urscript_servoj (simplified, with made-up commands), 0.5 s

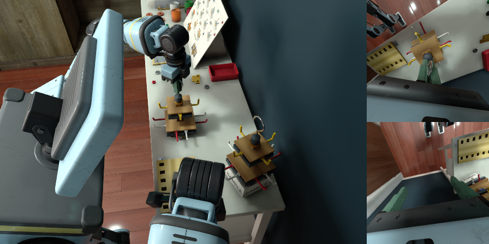R joints 154 44 -96 112 -55 99 -110, 388 -189 1182, 0 0 -100, 0 100 0, 110. L joints 141 76 -98 117 103 -102 1, 402 389 1067, 0 0 -100, 66 75 0, 5. Torso joints 426. Base. Camera 342 -451 1837, 6 66 -75, 99 -13 -3
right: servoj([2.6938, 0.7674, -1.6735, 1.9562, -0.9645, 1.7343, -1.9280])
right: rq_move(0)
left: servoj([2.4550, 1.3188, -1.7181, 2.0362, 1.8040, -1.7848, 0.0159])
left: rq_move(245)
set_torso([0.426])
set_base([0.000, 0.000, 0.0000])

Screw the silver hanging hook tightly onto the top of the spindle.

right: servoj([2.6915, 0.7682, -1.6748, 1.9574, -0.9658, 1.7327, -1.9284])
left: servoj([2.4714, 1.3189, -1.7404, 2.0380, 1.8037, -1.7773, -0.5756])
left: rq_move(255)
set_base([0.000, 0.000, 0.0001])
